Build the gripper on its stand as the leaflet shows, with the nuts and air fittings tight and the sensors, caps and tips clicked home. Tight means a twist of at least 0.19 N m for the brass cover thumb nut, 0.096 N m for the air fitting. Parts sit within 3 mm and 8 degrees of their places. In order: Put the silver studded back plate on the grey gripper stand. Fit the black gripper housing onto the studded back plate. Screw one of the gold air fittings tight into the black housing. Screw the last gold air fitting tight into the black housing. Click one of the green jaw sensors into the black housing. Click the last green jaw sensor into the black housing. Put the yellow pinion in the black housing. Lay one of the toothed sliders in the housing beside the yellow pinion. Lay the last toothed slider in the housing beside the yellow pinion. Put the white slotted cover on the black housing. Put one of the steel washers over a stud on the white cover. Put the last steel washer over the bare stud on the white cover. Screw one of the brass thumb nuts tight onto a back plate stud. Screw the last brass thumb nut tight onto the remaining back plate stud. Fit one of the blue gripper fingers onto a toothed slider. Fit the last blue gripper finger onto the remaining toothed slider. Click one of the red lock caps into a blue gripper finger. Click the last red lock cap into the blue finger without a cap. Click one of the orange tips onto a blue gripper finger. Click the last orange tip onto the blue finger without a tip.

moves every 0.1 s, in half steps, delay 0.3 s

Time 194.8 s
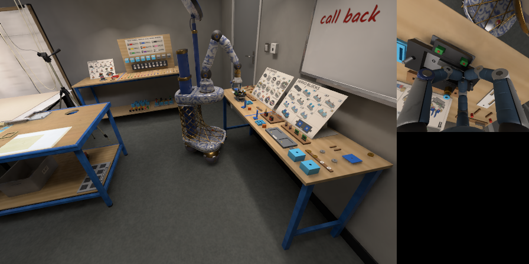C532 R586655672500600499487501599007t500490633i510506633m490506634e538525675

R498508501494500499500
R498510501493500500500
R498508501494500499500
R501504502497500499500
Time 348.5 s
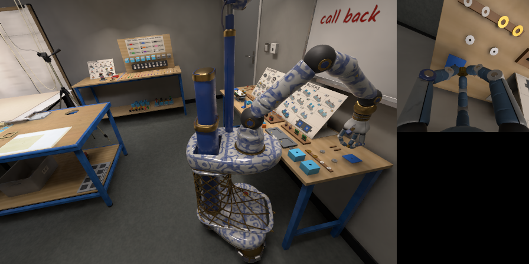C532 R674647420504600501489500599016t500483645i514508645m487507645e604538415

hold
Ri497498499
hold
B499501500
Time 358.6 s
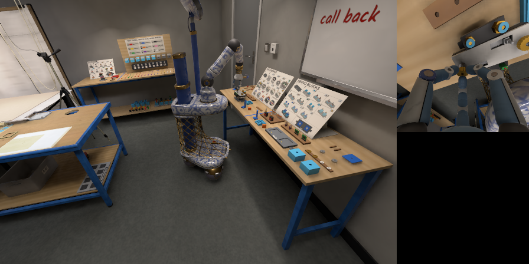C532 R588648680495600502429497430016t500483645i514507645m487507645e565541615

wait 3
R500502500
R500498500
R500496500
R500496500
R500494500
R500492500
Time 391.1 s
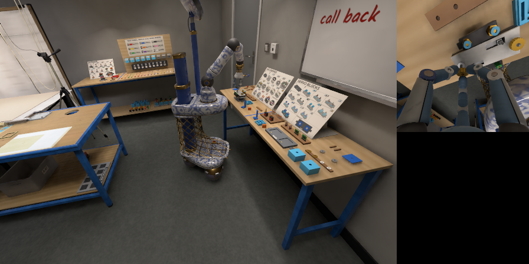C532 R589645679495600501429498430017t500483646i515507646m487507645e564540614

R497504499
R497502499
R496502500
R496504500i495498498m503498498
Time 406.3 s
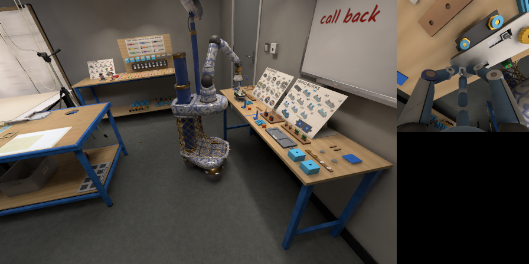C532 R589651679500600500418501443018t500483647i514508647m486508646e532534655

Rt500495500i505503500m495503500
hold
hold
hold
hold
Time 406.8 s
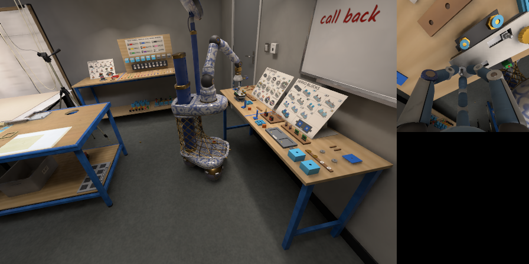C532 R589651679500600500418500442020t500482647i515509647m485509646e532534655

hold
R500494500500490500500
R500488500500472500500
R500488500500444500500
R500494500499414498500
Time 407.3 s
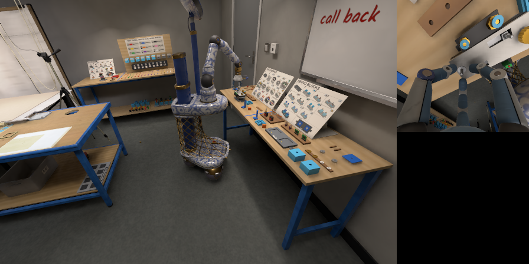C532 R589651679500600500418500442028t500478647i519511647m481511646e532534655

R500498500499396498500
R500498500500390500500
R502498499502390499500
R500500500501388497500
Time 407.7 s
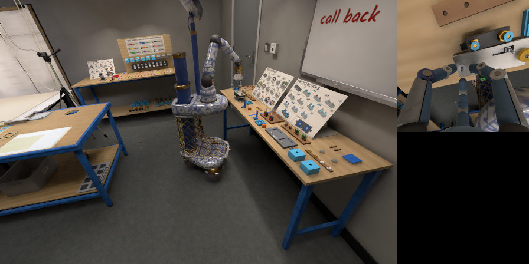C532 R589649679500600500449500414028t500478647i519511647m481511646e533532652

R500500500499388498500
R500500500500390500500
R500498500500390500500
R500498500501390497500
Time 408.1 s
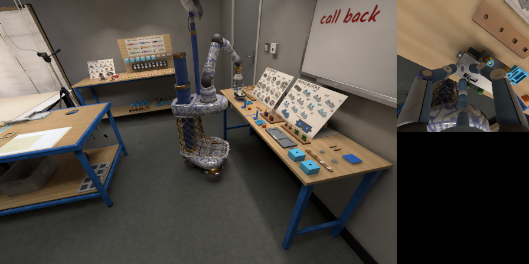C532 R589649679500600500531500405028t500478647i519511647m481511646e536531647

R500500500502388499500
R499500498500388500500
R502500499499390498500
R500500500499390498500
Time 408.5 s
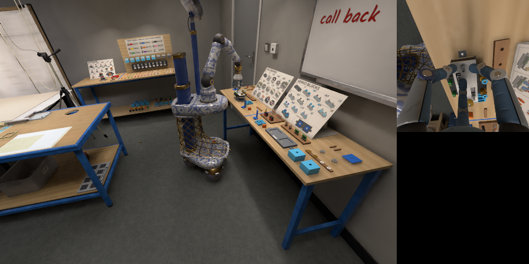C532 R589649679501600500592499460028t500478647i519511647m481511646e539531643

R500500500500390500500
R500500500500390500500
R500498500499388498500
R500498500499388498500
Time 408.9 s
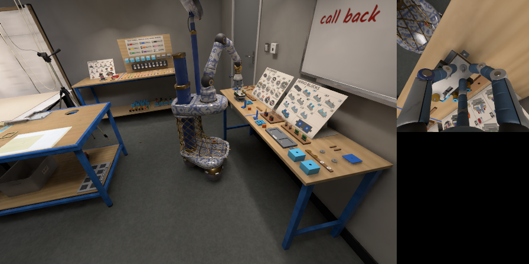C532 R589649679501600500590499543028t500478647i519511647m481511646e543531639

R500500500500390500500
R500500500500390500500
R500500500499390498500
R500500500499390498500
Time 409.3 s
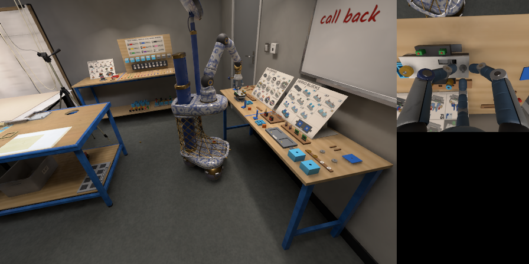C532 R589649679500600500527500596028t500478647i519511647m481511646e546531635

R500500500499388498500
R500500500500388500500
R499500498498390501500
R500500500499390498500
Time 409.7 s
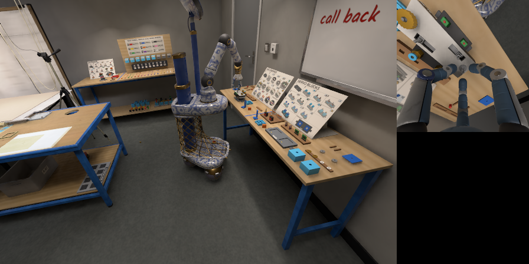C532 R589649679500600500446500584028t500478647i519511647m481511646e550532631

R500500500499390498500e516508483
R500500500500390500500
R500502500500396500500
R499506498500406500500t500501500i499500500
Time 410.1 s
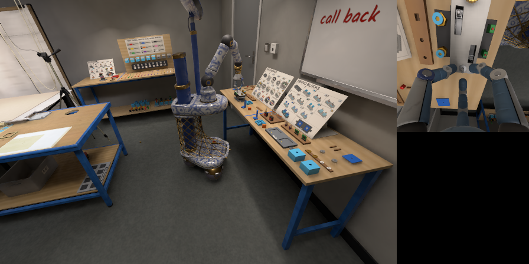C532 R589649679500600500401500515028t500478647i519511647m481511646e554534626

R500508500500432500500t500505500i495497500m504498500
R500508500500464500500
R500506500500486500500m504498500
R500502500500496500500t500504499i496498499m503498499
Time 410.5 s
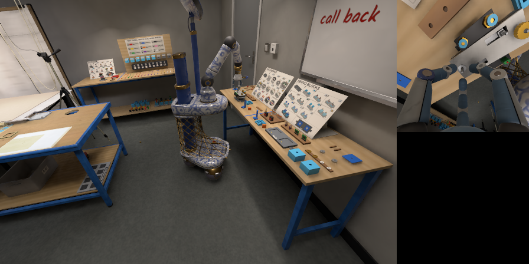C532 R589650680500600500420500440028t500478647i519511647m481511646e559537622

Rt500501500i499500500m501499500
hold
Rt500499500
Ri501500500
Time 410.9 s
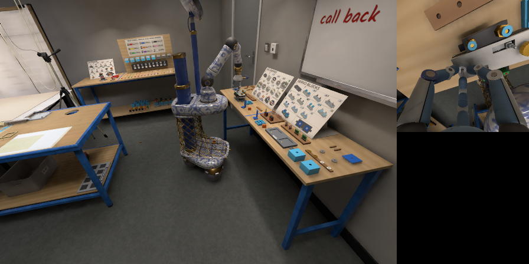C532 R589651680500600500432500427018t500484647i514508647m485509646e561538621

hold
R500500500500514500500
R500500500500536500500
R500500500500564500500
R499500498500588500500
R499498498500602500500
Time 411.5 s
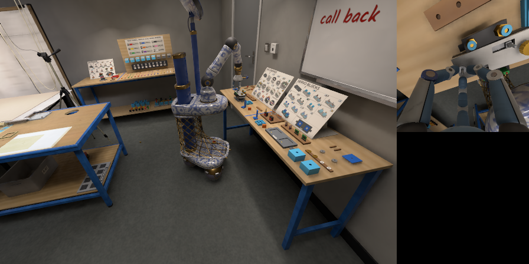C532 R589651680500600500428500430018t500484647i514508647m485508646e561538621

R500498500502606499500
R500500500500606500500
R500500500501606502500
R500498500501606502500
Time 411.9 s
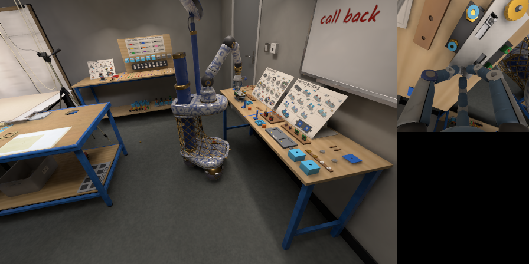C532 R589651679500600500401500485017t500484647i514507646m485508646e557535625

R500498500500606500500
R500500500500606500500
R500500500500604500500
R500500500501606502500
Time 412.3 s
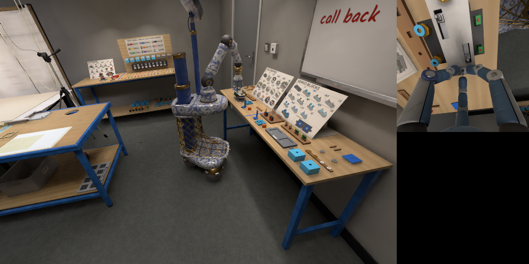C532 R589651679500600500421500561017t500484647i514508646m485508646e552534630

R500498500501606502500
R499498498500606500500
R498500501500606500500e479496523
R500500500501604502500
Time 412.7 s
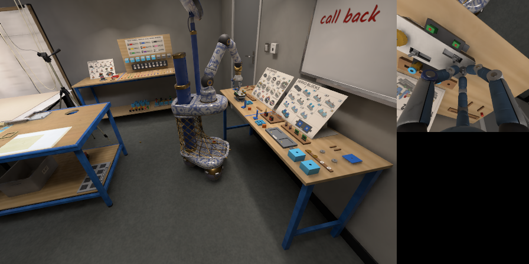C532 R589651679500600500490500600018t500484647i514508646m485508646e549532634

R500500500501604502500
R500500500501606502500
R500500500500606500500
R500500500500606500500
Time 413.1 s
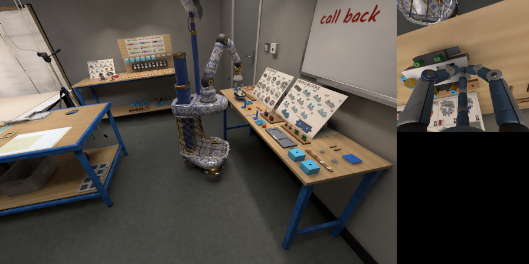C532 R589651679500600500565500576018t500484647i514508646m485508646e545532638

R499500498501606502500
R499500498501606502500
R500500500501606502500
R500500500498606501500
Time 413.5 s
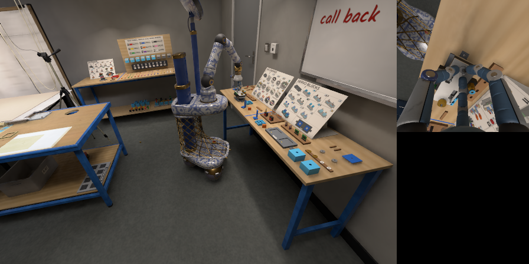C532 R589651679500600500600500505018t500484647i514508646m485508646e542532642

R500500500498606501500
R499500498501606502500e480504524
R499500498501606502500
R500500500500606500500
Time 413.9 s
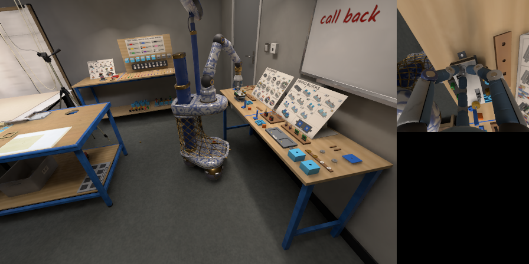C532 R589651679500600500572500430017t500484647i514508646m486509646e539532646

R500500500498604501500
R500500500499604503500
R500500500500606500500
R500500500500590500500
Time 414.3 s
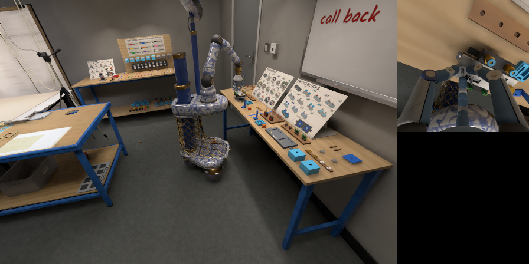C532 R589651679500600500499500400017t500484647i514508646m485508646e535533651

R499500498498566501500
R500500500498540501500
R498500501500516500500
hold
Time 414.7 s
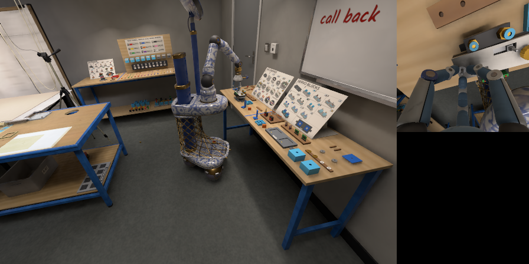C532 R589651679500600500430501428017t500484647i514508646m485508646e532534655

hold
Rt500499500i501501500
Rt500494500i505503500m495503500
hold
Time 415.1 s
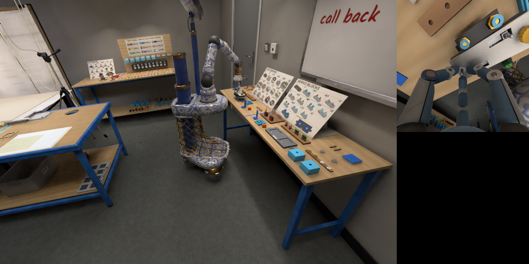C532 R589651679500600500418500442017t500484647i514508646m485508646e531534656

hold
hold
R502494499500490500500
R500486500500474500500
R500488500500446500500
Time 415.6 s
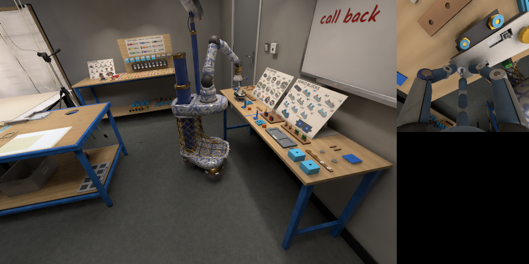C532 R589651679500600500418500442028t500478647i519510646m481511646e531534656

R500494500500414500500
R500498500501396497500
R502498499501390497500
R500500500500388500500
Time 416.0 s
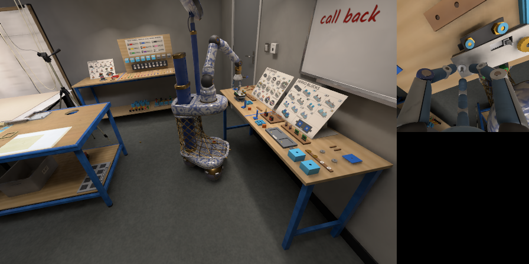C532 R589649679500600500433500426029t500478647i519511646m481511646e531533654

R500500500500390500500
R500498500501390497500
R500498500501388497500
R500500500500388500500
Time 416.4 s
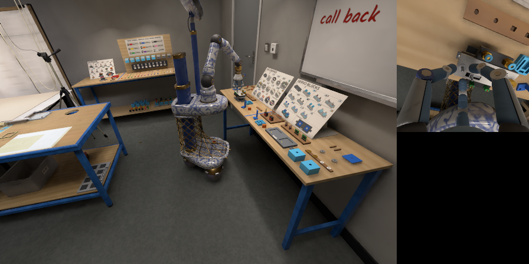C532 R589649679500600500509500400029t500478647i519511646m481511646e535532649

R500500500500390500500
R500498500500390500500
R499498498499388498500
R500500500499388498500
